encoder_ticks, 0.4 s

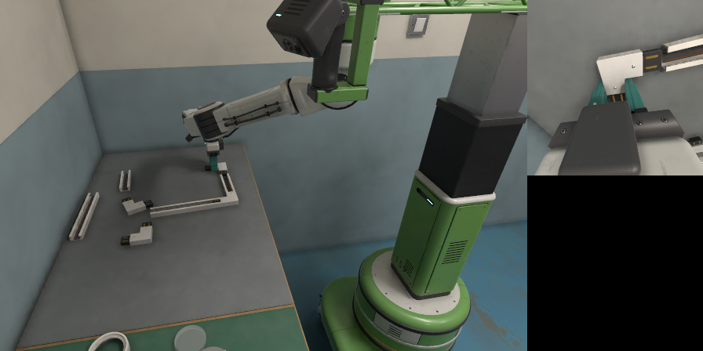R joints 23 67 96 57 -73 -73 94, 633 -481 16, 0 0 -100, -3 100 0, 34. Torso joints 472. Base. Camera 659 759 718, -16 -84 -52, -98 19 0
2308,2811,3136,2702,1216,1215,3119,34,472,0,0,2048

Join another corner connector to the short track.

2278,2807,3147,2746,1227,1211,3101,24,472,0,0,2048
